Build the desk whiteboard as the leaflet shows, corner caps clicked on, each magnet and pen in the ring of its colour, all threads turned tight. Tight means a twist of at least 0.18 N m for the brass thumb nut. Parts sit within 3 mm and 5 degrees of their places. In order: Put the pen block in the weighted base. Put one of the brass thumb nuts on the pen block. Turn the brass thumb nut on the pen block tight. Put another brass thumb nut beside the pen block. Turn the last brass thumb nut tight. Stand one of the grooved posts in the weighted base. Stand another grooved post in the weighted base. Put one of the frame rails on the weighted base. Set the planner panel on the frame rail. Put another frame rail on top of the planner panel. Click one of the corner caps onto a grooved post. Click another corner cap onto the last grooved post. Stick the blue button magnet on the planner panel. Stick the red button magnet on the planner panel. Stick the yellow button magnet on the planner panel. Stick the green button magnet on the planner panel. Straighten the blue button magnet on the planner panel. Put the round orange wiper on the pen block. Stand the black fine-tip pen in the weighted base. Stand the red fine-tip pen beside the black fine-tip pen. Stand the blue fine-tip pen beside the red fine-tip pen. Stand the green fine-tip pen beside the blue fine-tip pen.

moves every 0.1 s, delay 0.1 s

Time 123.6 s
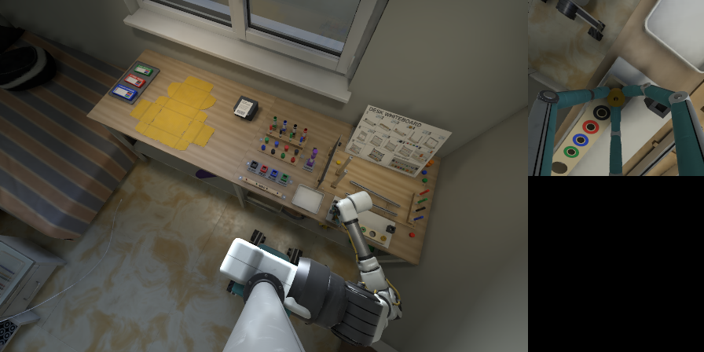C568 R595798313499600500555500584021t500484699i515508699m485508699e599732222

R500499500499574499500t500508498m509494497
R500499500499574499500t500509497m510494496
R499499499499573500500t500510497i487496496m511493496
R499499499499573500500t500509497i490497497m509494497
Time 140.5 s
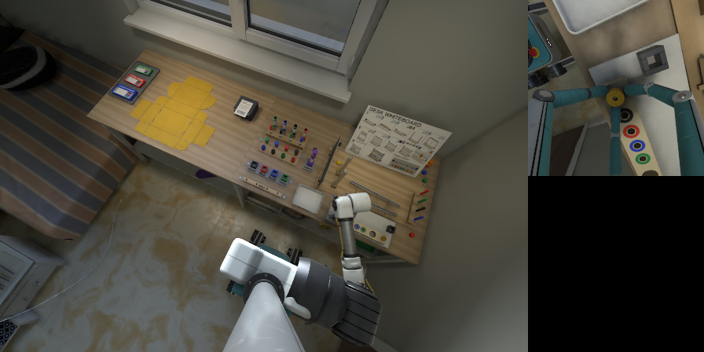C568 R596799313500600500596500529029t500480699i518511699m482510700e587739223

Rt500498501
hold
R499499499500499500500
hold
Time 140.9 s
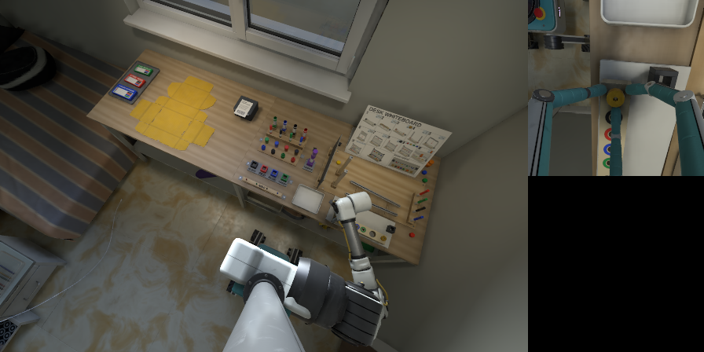C568 R595799313499600500579501561032t500478700i519511699m480511700e595735222

Rt500503500i498499500m503498500
Rt500506500i496498500m505497500
Rm505497500
Rt500505500i496498500m505497500
Rt500500499i496497500m501499499
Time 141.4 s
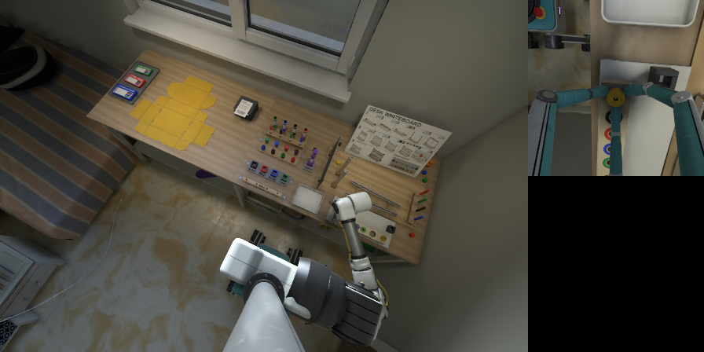C568 R595799313499600500579501561024t500482700i516510699m484509700e595734222

Rt500502499i499499500m503499499
Rt500507498i493496498m509495497
Rt500513497i488493495m515492495
R499498500500501500500t500511497m513492495
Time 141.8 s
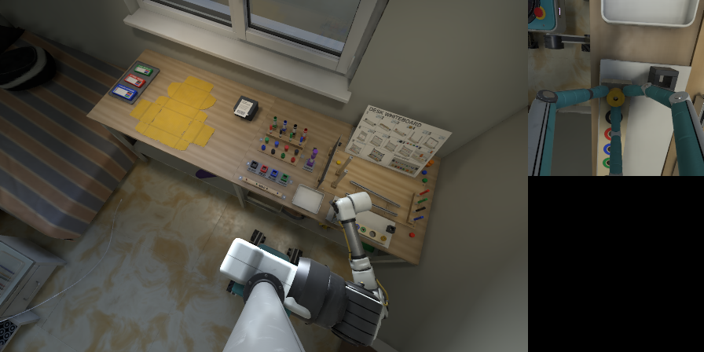C568 R595799313499600500579501561023t500482699i515509700m485509700e595734222

R499498500500507500500m513492495
R499498500500513500500
R499498500500518500500
R499498500500520500500
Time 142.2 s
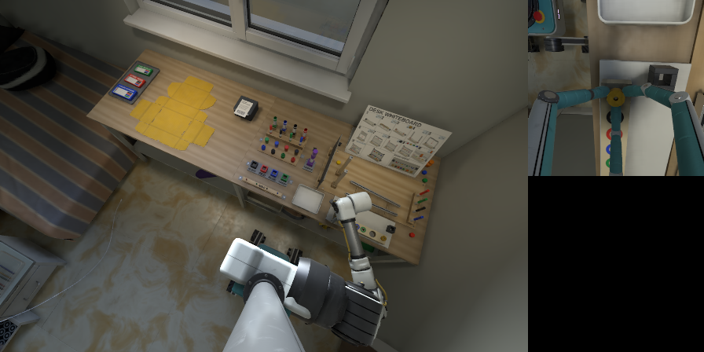C568 R595799313499600500583501556021t500483699i515508699m486509700e593735222

R498499500500521500500
R499498500500519499500
R498498500500514499500
Rt500511496i487494495m513490495
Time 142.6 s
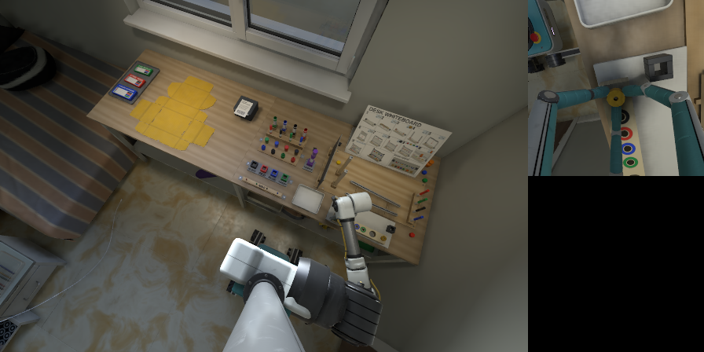C568 R595799313499600500594501535021t500483699i515508699m486509700e588738223

hold
Rt500512496i486494494m514489494
Ri486493495
hold
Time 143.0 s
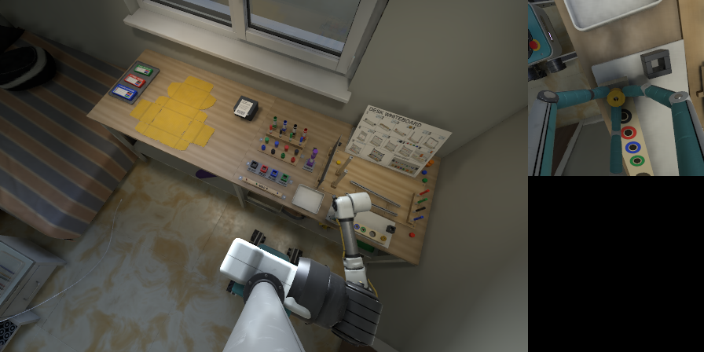C568 R595799313500600500596500529021t500484699i514508699m486508700e587738223

R499498500
Ri486493495m515489494
Ri485492495
R499497501i485492494
Rt500513496m516489493
Ri484492494
R499498500m517488493
hold
R499498500501503500500
R499497500500510500500
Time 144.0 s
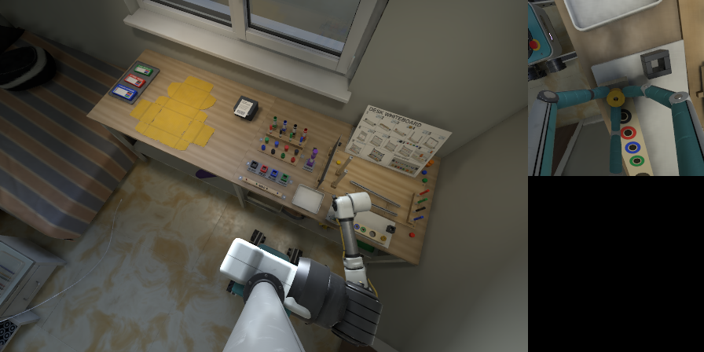C568 R595799313500600500596501529020t500483699i514509699m486508700e587738223

R499497500500516500500
R499498500500519500500
R499498500500519500500
R499498500500519500500
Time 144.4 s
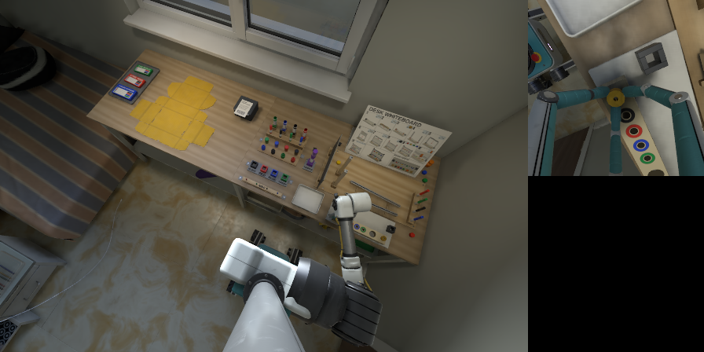C568 R595799313499600500600501509020t500484699i514509699m486508700e582740224

R499498500500516500500
hold
R499497500500505499500
hold
